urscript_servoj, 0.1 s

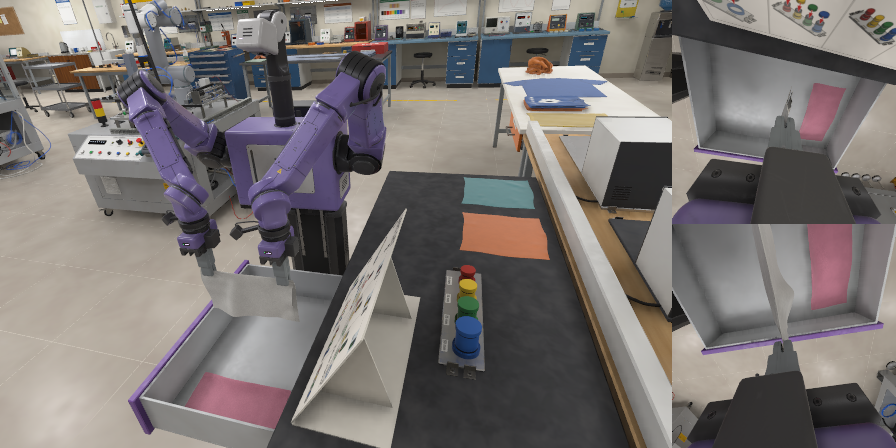R joints 143 12 37 107 -21 -63 -22, 453 -83 939, -1 0 -100, 100 0 -1, 2. L joints 150 8 27 110 -11 -57 143, 454 119 938, -1 0 -100, 100 0 -1, 2. Torso joints 698. Base. Camera 1122 475 1502, -83 -27 -50, -27 96 -7
servoj([2.4970, 0.2123, 0.6411, 1.8739, -0.3589, -1.0965, -0.3922]) # right
rq_move(250) # right
servoj([2.6175, 0.1469, 0.4634, 1.9260, -0.1987, -0.9899, 2.5035]) # left
rq_move(250) # left
set_torso([0.698])
set_base([0.000, 0.000, 0.0000])

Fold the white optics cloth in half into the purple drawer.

servoj([2.3825, 0.1817, 0.6192, 1.7292, -0.3794, -1.0993, -0.4426]) # right
rq_move(254) # right
servoj([2.4825, 0.1148, 0.4538, 1.7681, -0.2174, -0.9992, 2.4697]) # left
rq_move(255) # left
set_base([0.000, 0.000, 0.0001])
